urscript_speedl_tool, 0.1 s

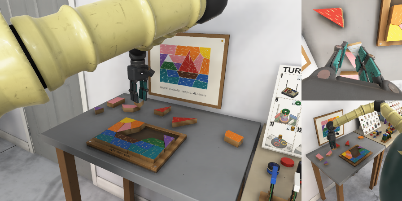R -59 373 965, 0 100 1, -80 1 -60, 34. Base. Camera 455, 0 38 93, 100 1 0

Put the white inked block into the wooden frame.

speedl(in_tool([0.236, 0.104, 0.002, 0.03, 0.01, -0.46]), a=5)
rq_move(188)
set_base([0.000, 0.000, 0.00])
